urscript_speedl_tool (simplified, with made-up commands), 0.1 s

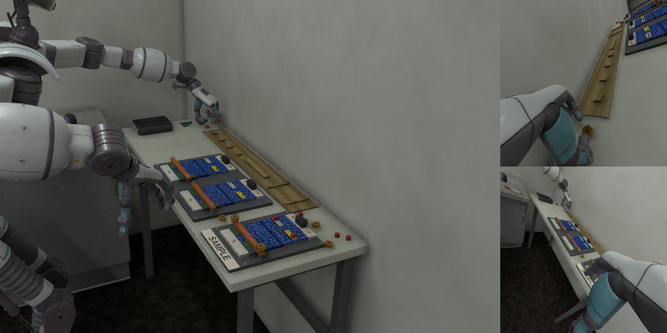R -242 629 1054, 0 100 0, 49 0 87, 119, tips 21 -14 152, 30 130 154, 6 130 155. L -178 811 2207, 4 100 -2, -91 4 41, 18, tips 24 -32 134, 25 -85 135, 9 -54 93. Base. Camera 824, 1 42 91, 100 -2 0

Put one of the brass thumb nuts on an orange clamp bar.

right: speedl(in_tool([0.000, 0.000, 0.000, 0.00, 0.00, 0.00]), a=5)
right: rq_move(0)
right: set_thumb([0.000, 0.000, 0.000])
right: set_index([0.000, 0.000, 0.000])
right: set_middle([0.000, 0.000, 0.000])
left: speedl(in_tool([0.000, 0.000, 0.028, 0.00, 0.00, 0.00]), a=5)
left: rq_move(217)
left: set_thumb([0.000, 0.000, 0.000])
left: set_index([0.000, 0.000, 0.000])
left: set_middle([0.000, 0.000, 0.000])
set_base([0.000, 0.000, 0.00])
